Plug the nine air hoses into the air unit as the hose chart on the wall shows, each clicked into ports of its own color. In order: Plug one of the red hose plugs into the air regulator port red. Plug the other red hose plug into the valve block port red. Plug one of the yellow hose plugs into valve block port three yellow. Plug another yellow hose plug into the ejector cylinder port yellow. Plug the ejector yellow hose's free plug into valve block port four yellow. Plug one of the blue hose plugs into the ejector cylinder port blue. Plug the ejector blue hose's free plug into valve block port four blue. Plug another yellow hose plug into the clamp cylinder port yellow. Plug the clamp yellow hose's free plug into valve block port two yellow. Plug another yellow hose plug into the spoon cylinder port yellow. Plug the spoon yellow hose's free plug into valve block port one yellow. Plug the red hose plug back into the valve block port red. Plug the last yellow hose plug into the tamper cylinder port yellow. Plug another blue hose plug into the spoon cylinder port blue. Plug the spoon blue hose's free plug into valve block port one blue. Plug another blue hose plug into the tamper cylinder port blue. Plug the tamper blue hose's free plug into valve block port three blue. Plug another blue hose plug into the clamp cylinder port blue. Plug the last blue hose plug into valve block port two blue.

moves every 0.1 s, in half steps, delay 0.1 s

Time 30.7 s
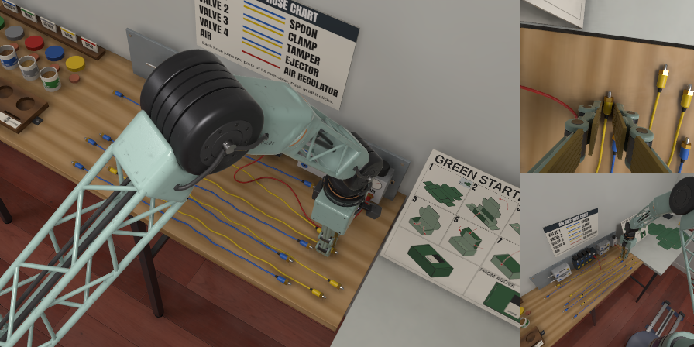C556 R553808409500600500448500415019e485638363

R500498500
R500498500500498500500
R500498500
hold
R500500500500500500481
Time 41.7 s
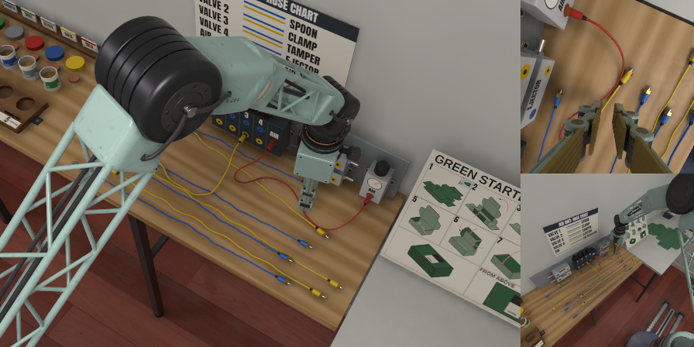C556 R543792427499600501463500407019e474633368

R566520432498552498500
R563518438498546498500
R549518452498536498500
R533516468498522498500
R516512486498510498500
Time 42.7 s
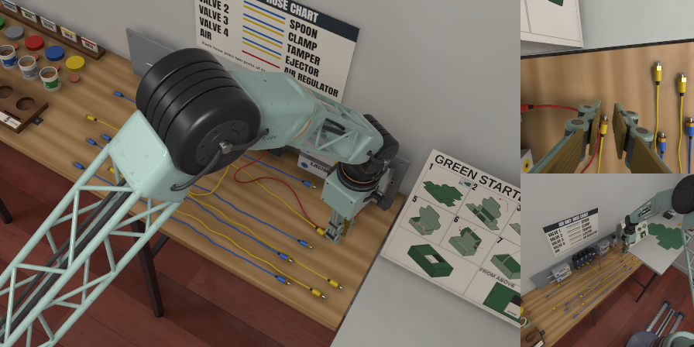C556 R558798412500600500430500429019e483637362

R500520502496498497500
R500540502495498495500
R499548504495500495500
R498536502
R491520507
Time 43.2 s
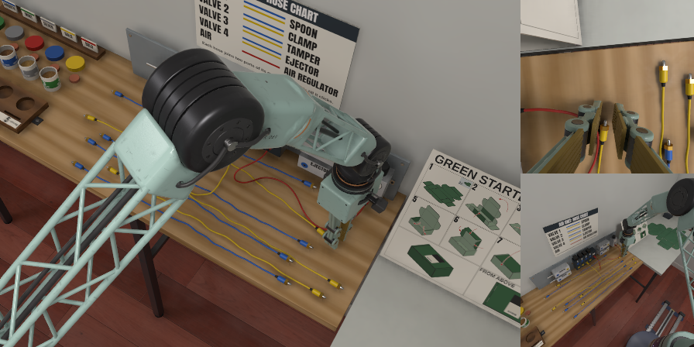C556 R558806412502600497430499428019e485641366

R484508516500500498500
R477500521
R477502523
R479502521
R479500521
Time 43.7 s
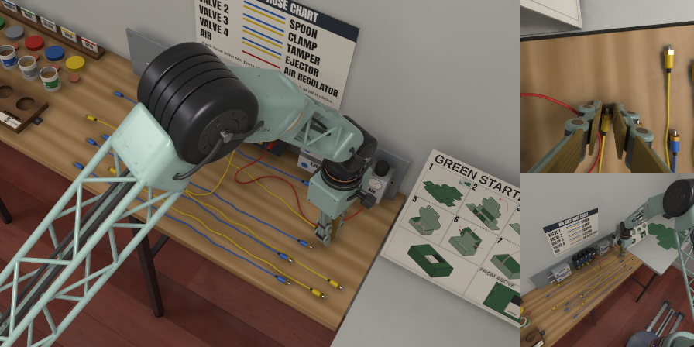C556 R552807417503600497430500428019e482640369

R479500521
R479502521
R486502512
hold
hold
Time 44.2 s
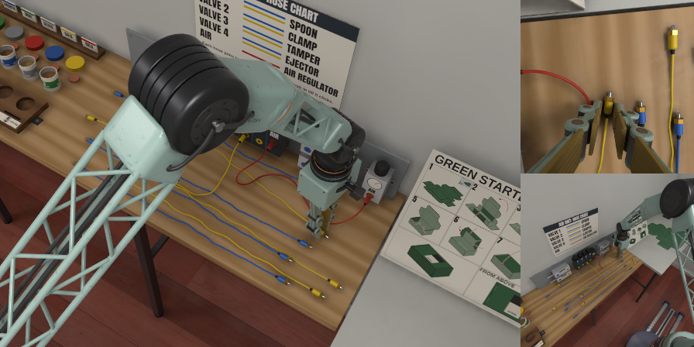C556 R548807421503600497430500428019e480640371

hold
R500498500500498500500
R500498500500496500500
R498500500500496500481
hold
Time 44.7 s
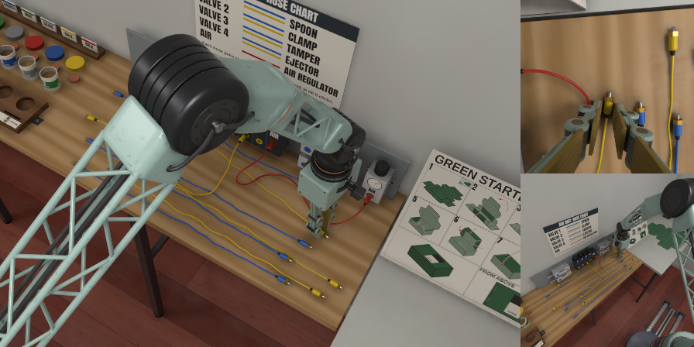C556 R548807421503600497432500427019e480640371

R500500500
hold
hold
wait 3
R500484500500492500500
R500468500500480500500
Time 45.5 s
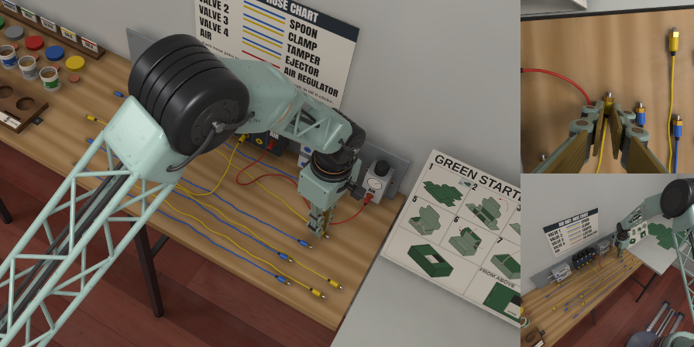C556 R548807421503600497432500426011e479639371

R498460500502464502500
R500468502502450502500
R502472502500444502500
R501472506500442502500
R502480514500442502500
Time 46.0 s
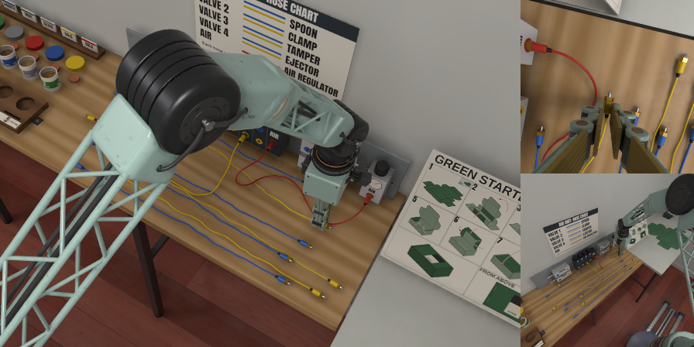C556 R548798422503600499467500406011e476634368

R503488525500442502500
R502496531500442502500
R502496533500442502500
R502496533502442500500
R502498531502442500500
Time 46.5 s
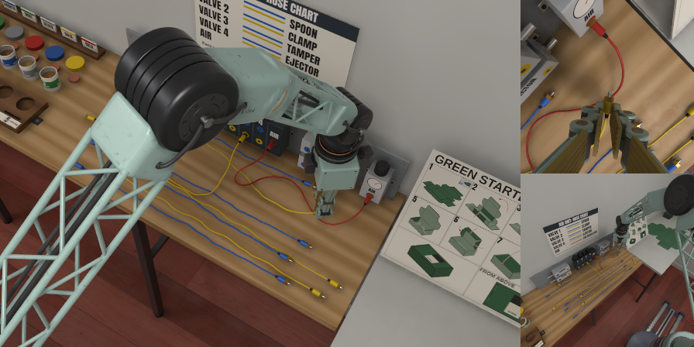C556 R549795428502600500520499402011e477637371

R502500531502442500500
R502500531500442502500
R504502529500444502500
R506506529500444500500
R508512527500444500500
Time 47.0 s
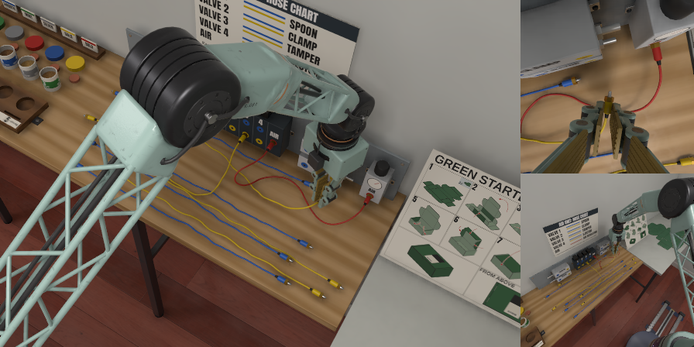C556 R550795436500600500567500426011e478641375

R513516526500450500500
R516516528500470500500
R518512531
R511506520502498498500
hold
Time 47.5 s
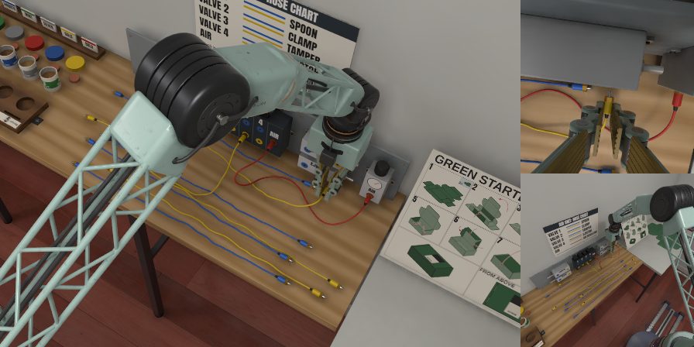C556 R553799444499600499586500449011e481647380

R500500500
hold
R500500500
hold
hold
R503502505506500497500
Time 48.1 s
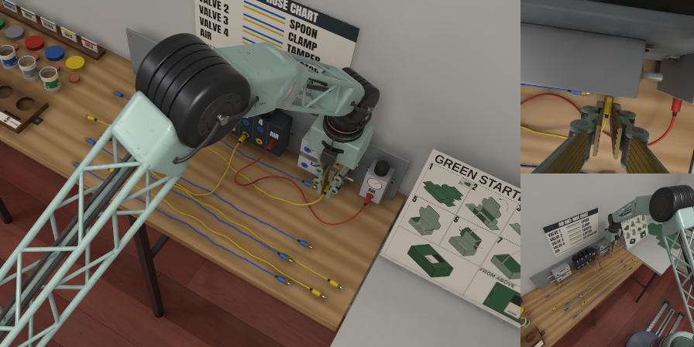C556 R553799444500600500586500449011e480647380

R505502509513500494500
R505500509511500493500
R505498509
R507498511
R508498513
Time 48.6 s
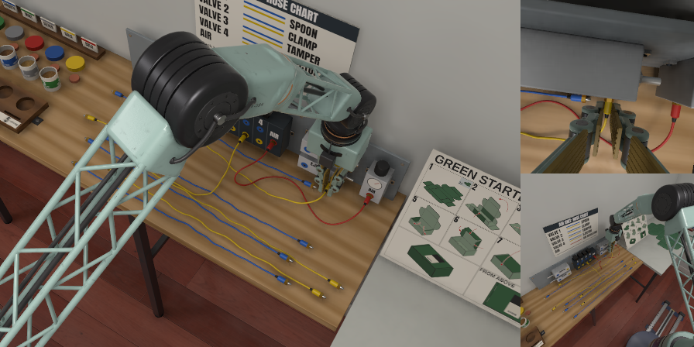C556 R555799446503600506586500449011e480645378

R508500515
R510500515
R512500518
R512502518
hold
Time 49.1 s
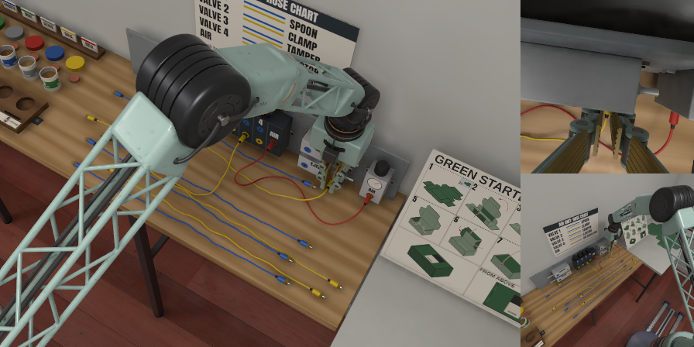C556 R556799448502600504586500449011e481648380

hold
R503502505
R502502500
R500502500
R500502500
